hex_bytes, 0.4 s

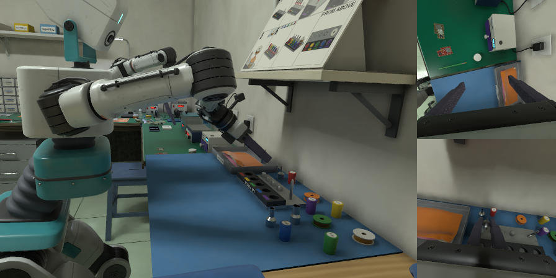R 194 240 859, 74 65 17, 23 0 -97, 22. L -76 157 1154, 36 93 9, 90 -37 21, 128. Base. Camera 326, 1 21 98, 100 -4 0

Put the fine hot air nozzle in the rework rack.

7CA77E89B800800800E06800800800800800800000800800800
